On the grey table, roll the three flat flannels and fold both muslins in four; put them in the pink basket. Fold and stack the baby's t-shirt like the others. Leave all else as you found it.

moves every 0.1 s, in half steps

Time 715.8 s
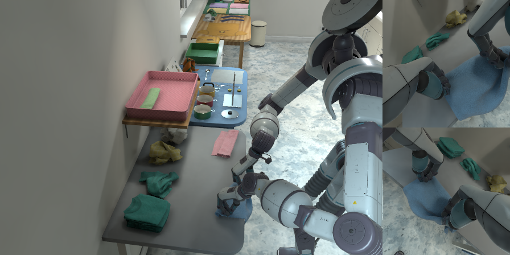C534 R564778542521598497402521496000t521547654i530567656m506564655e612734655 L541782507505600499591495459000t522445653i530432654m506438654e618692400

R474502504500500504500 L462502507
R468500504 L462500505
R466500504500500504500 L462502505
R466500504e482490501 L462502505
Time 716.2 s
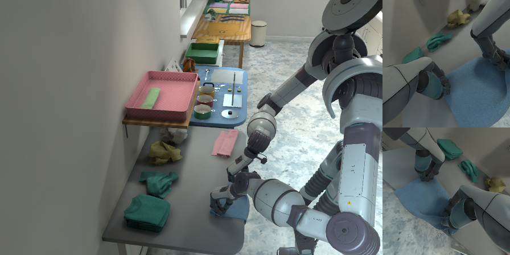C534 R557778543519598497402519496000t521547654i530567656m506564655e610733655 L533782508505600499591495459000t522445653i530432654m506438654e615695403

R468500504500500504500e482488501 L464502504e477508512
R466500506 L464502504
R466500504500500502500 L462500505
R466500504500500502500 L462502507
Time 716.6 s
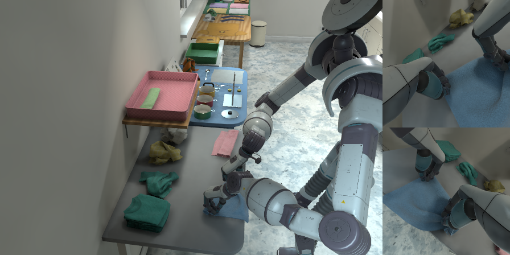C534 R550778544517598498402517496000t521547654i530567656m506564655e607731655 L526782509505600499591495459000t522445653i530431654m506438654e610697406

R468500504500500504500 L462502505
R466500506 L464502504
R466500506500500504500 L464502504
R466500504 L464502506
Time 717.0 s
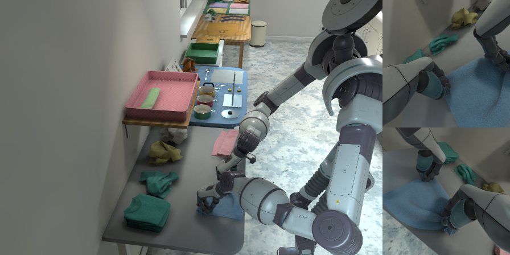C534 R544778545515599498401515496000t521547654i530567656m506564655e604730655 L518782510505600499591495459000t522445653i530432654m506438654e606699409

R466502504500500504500 L462502505
R468500504e486490501 L466502504
R480500503 L478502504
R492500503 L490500501
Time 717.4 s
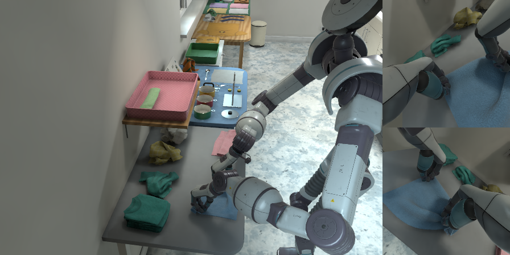C534 R538778545514599498401514496000t521547654i530567656m506564655e602728655 L512782511505600499591495459000t522445653i530432654m506438654e603701412

hold
hold
hold
hold
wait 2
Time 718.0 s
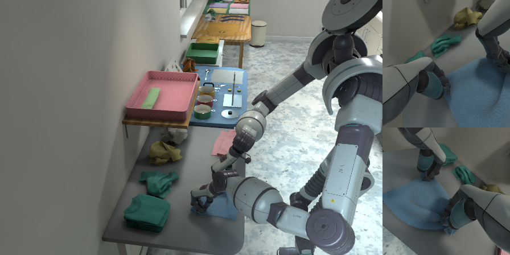C534 R538778545514599498401514496000t521547654i530567656m506564655e602728655 L512782511505600499591495459000t522445652i530432654m506438654e603701412

hold
hold
L500502500
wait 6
Rt501509497i499494498m500499498
Rt501500499i500502499m500506499
Rt501493499i500513500m500511499
Rt501492500i500510499m500511500
